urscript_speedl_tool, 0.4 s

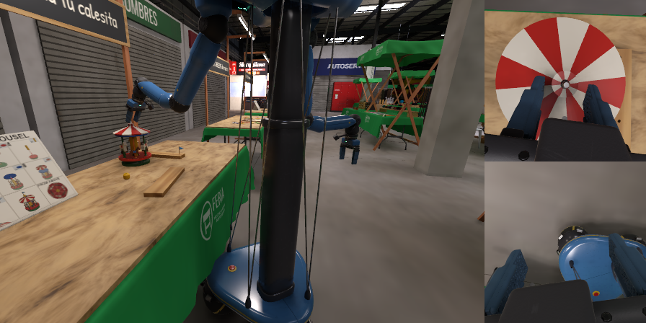R 615 352 1241, 0 100 0, 24 0 -97, 94. L -641 142 1314, -45 88 17, 36 0 93, 46. Base. Camera 1168, 0 28 96, 100 -1 0

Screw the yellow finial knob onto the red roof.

speedl(in_tool([0.000, 0.000, 0.000, 0.00, 0.00, 0.00]), a=5) # right
rq_move(0) # right
speedl(in_tool([-0.059, -0.070, -0.051, 0.09, -0.19, -0.28]), a=5) # left
rq_move(120) # left
set_base([0.000, 0.000, 0.000])
